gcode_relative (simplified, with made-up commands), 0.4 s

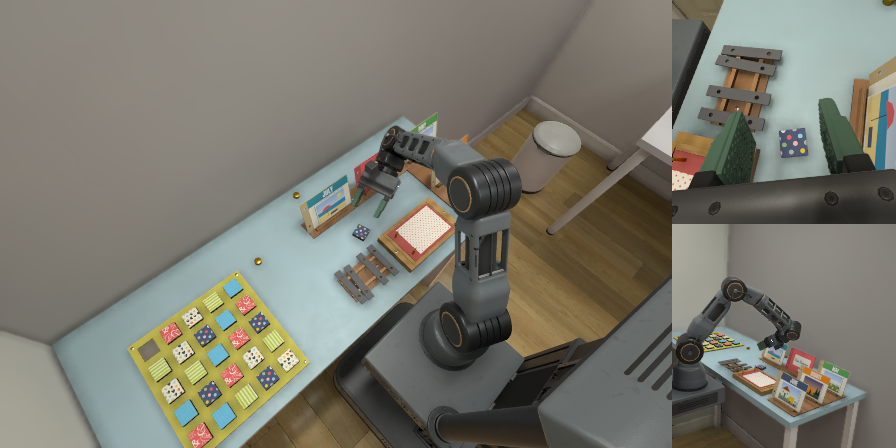R 433 -49 130, -23 79 -57, 96 29 1, 56. Base. Camera 143 387 920, 34 -37 -86, -68 -73 5

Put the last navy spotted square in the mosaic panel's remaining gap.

G91 G1 X-5.5 Y4.8 Z-29.9 A0.0 B0.0 C-0.7 S55.7
